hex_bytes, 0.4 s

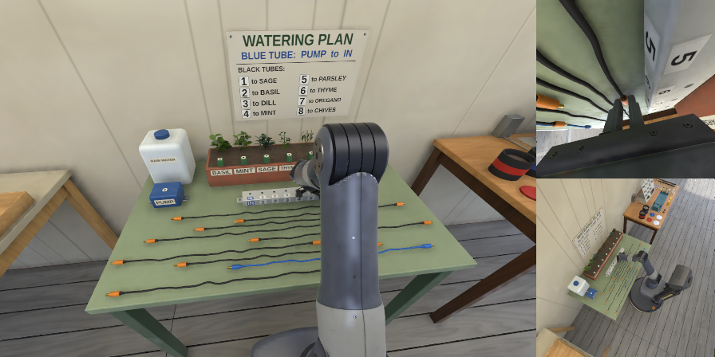R 267 590 538, 70 71 8, -12 0 99, 13. Base. Head -6 41. Camera 609, 0 66 75, 100 0 0

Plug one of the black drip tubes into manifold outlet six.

7E97EE7CE80E80D7FCFFF800800800800800
